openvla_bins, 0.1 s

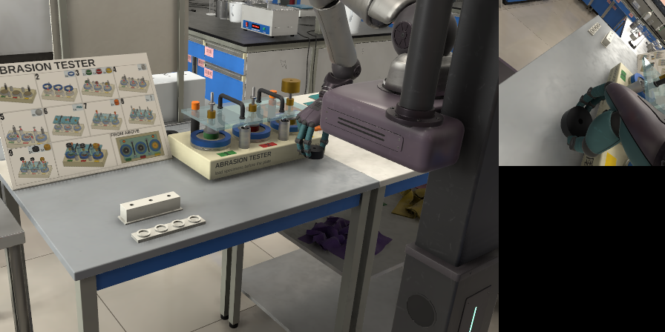R 174 -45 1496, -5 92 39, -76 22 -62, 45, tips 15 16 124, 23 75 125, 6 75 125, -9 41 58, -21 40 52. Base. Camera 584, 6 -92 -39

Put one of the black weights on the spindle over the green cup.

120 113 123 128 133 130 80 128 128 128 128 128 128 128 128 128 128 128 128 128 128 128 128 128 128
